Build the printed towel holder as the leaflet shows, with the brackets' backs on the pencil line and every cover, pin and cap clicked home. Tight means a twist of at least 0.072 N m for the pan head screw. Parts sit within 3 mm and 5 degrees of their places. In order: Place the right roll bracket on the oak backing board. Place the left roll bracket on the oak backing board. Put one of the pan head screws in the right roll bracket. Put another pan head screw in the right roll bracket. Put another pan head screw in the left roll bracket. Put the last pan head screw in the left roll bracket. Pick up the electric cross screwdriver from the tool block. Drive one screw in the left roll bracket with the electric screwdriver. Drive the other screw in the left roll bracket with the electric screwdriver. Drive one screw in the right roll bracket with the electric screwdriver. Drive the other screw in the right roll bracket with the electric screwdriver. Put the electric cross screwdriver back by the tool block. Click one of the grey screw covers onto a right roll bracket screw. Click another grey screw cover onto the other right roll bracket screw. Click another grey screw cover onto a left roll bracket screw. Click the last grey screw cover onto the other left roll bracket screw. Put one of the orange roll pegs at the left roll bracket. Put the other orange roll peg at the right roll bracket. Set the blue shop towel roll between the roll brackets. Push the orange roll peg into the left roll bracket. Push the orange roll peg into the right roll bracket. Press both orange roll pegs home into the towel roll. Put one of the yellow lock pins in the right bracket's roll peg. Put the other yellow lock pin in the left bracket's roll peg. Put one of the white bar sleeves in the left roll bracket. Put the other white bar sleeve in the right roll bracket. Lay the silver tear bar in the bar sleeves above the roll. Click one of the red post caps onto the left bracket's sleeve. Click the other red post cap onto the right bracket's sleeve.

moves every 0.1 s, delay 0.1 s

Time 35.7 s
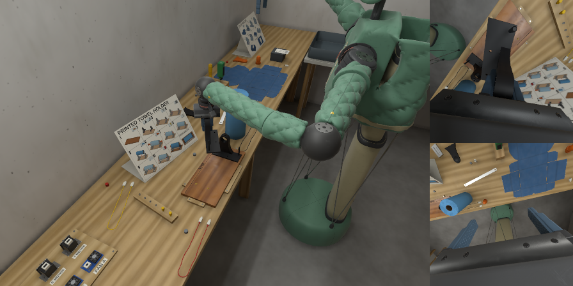C542 R568619665500600500544500590110e662586748 L491699492500600501401501485024e584637405

L491527471499480501500
L491528471500480500500
L491529471500481500500
L491530472500481500500
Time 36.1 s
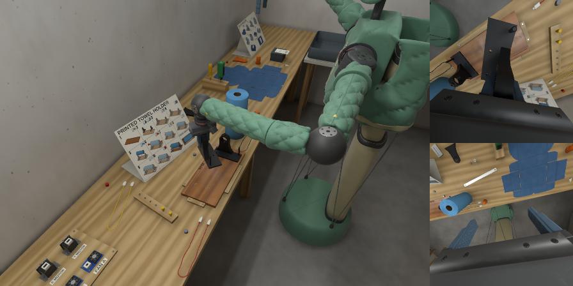C542 R568619666500600500544500590110e662586748 L486712480500600500410500457024e587638404

L492531473500480500500
L493532475500480500500
L493532476499480501500
L493533478499481501500
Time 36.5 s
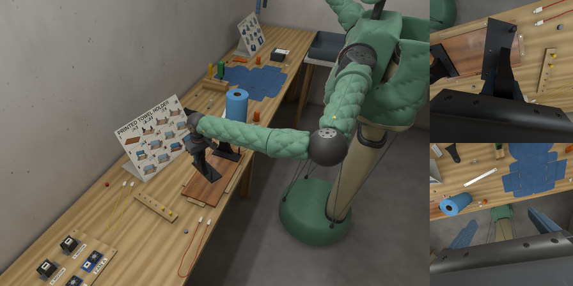C542 R568619666500600500544500590110e662586748 L482727468500600500426501433024e587639404

L494532480500482500500
L494532481500482500500
L495528484500484500500
L496523488500487500500e484500509
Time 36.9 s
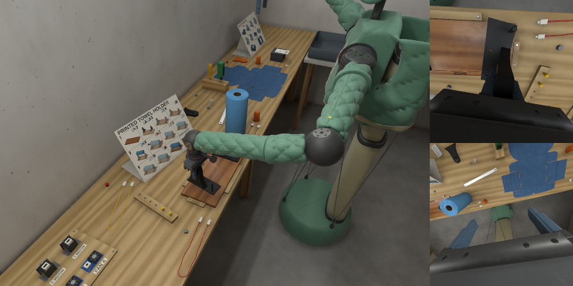C542 R568619666500600500544500590110e662586748 L479741460500600500446500416024e584640405

L498514493500491500500e485499508
L500508496500494500500e487499507
L500503498e490500506
Le491500505
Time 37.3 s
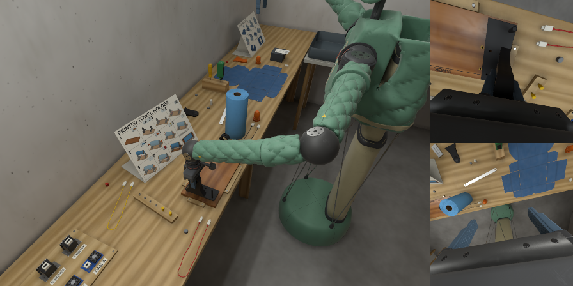C542 R568619666500600500544500590110e662586749 L477748457500600500457500410024e582640406

hold
hold
L502497500
hold
L502497501
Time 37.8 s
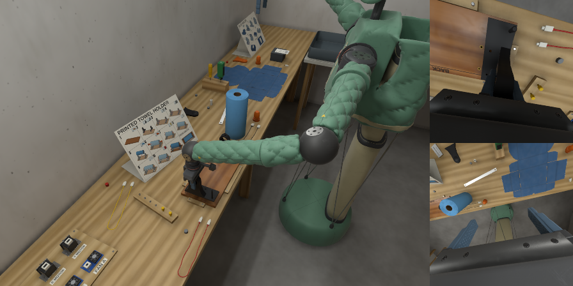C542 R568619666500600500544500590110e662586748 L477748457500600500457500410024e582640406

L503496503
hold
hold
hold
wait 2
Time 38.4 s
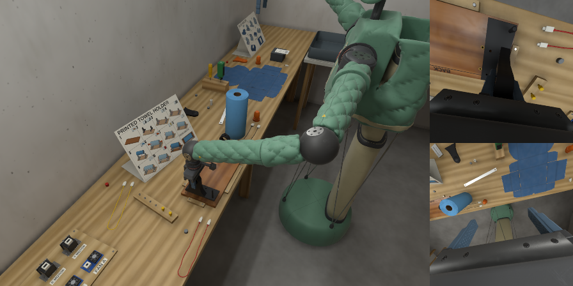C542 R568619666500600500544500590110e662586748 L478748457500600500457500410024e582640406

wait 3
L505501508500500501500
L508505514
L508506516
L506505512
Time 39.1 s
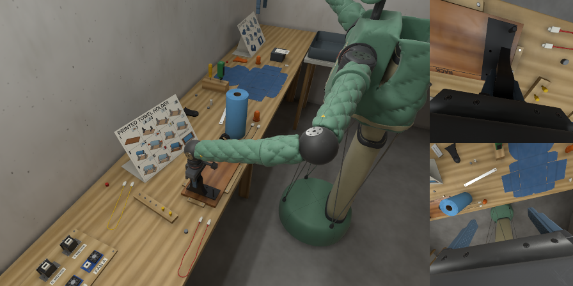C542 R568619666500600500544500590110e662586748 L480750461499600500457500410024e581640407

L504505507
L503504503
L502502501
L501500500
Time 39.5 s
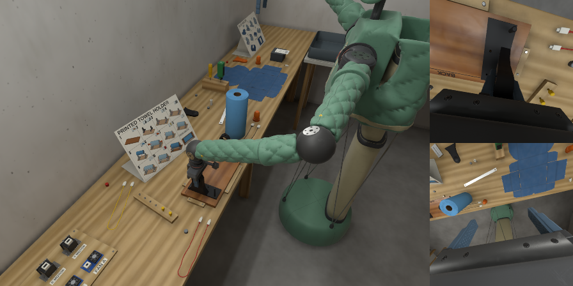C542 R568619666500600500544500590110e662586748 L480753463500600500457500410024e580640408

L501499500
L501499501500500501518
hold
hold
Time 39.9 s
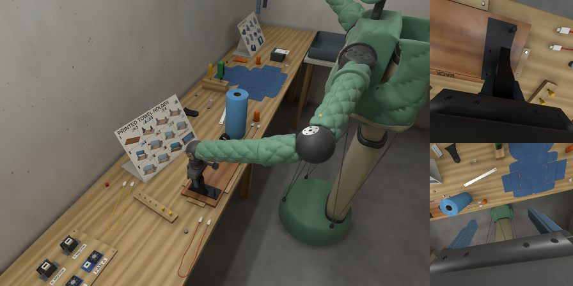C542 R568619666500600500544500590110e662586748 L480753463499600500457500410042e580640408

hold
hold
hold
L502486500
L502473500
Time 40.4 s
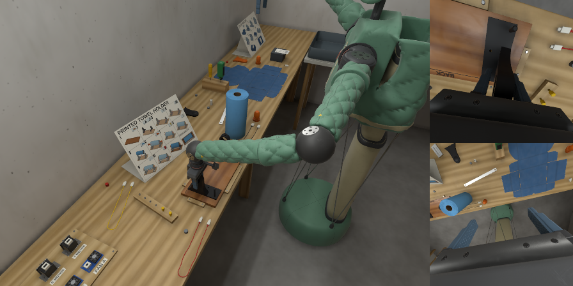C542 R568619666500600500544500590110e662586748 L480752463499600500457500410042e581640407

L502459500
L502452501
L502452501
L501455500
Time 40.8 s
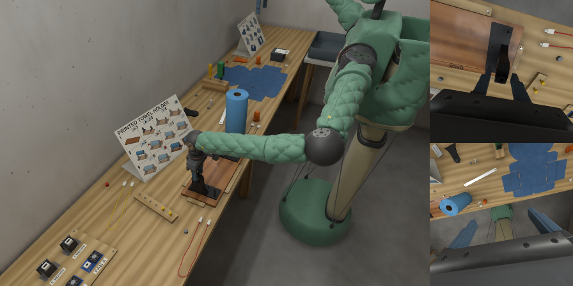C542 R568619666500600500544500590110e662586748 L480734463499600500457500410042e587639404

L501461500
L501468500
L501478501
L501484501
